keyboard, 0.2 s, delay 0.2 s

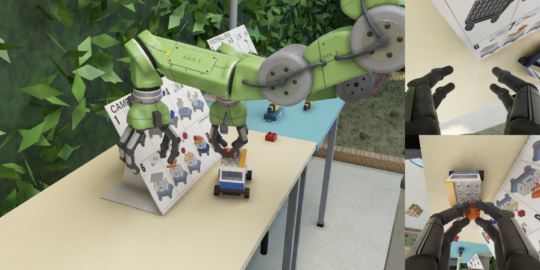R 71 503 1065, 5 96 27, -99 1 15, 7, tips 18 -11 147, 18 12 148, -18 12 149, -18 -14 148. L -119 469 917, -1 100 2, 84 0 55, 71, tips 18 43 146, 18 -43 145, -18 -43 145, -18 43 145. Base. Camera 629, 0 40 92, 100 0 0

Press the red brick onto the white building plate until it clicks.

R> x3 middle 0 -1 -1
